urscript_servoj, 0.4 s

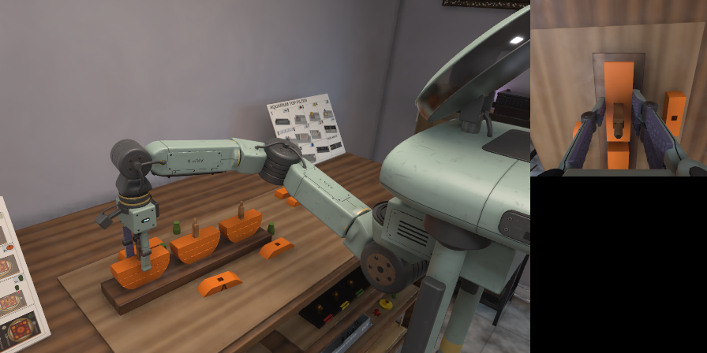R joints 6 107 -84 83 -73 98 -9, 668 345 100, 0 0 -100, 100 -3 0, 37. Torso joints 590. Base. Camera -35 686 654, 63 -66 -41, -71 -71 6
servoj([0.0973, 1.8717, -1.4684, 1.4481, -1.2793, 1.7057, -0.1505])
rq_move(176)
set_torso([0.590])
set_base([0.000, 0.000, 0.0000])

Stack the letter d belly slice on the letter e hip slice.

servoj([0.0994, 1.8704, -1.4681, 1.4513, -1.2803, 1.7025, -0.1497])
rq_move(133)
